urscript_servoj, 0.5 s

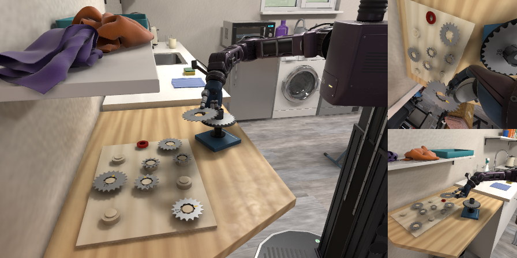R joints 78 34 -86 106 -91 39 -18, 493 92 1056, 13 99 -3, 9 -4 -100, 0, tips 14 36 104, 19 45 104, 6 43 103, -9 36 47, -18 35 43. Torso joints 706. Base. Camera 446 801 1335, 9 -89 -44, -99 -10 0
servoj([1.3625, 0.6004, -1.4967, 1.8452, -1.5907, 0.6858, -0.3215])
rq_move(255)
set_thumb([0.014, 0.036, 0.104])
set_index([0.019, 0.045, 0.104])
set_middle([0.006, 0.043, 0.103])
set_ring([-0.009, 0.036, 0.047])
set_little([-0.018, 0.035, 0.043])
set_torso([0.706])
set_base([0.000, 0.000, 0.0000])

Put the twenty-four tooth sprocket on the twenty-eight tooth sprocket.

servoj([1.2141, 0.9057, -1.2993, 1.7998, -1.0827, 0.9590, -1.1698])
set_thumb([0.017, 0.072, 0.079])
set_index([0.016, 0.027, 0.095])
set_middle([0.003, 0.029, 0.095])
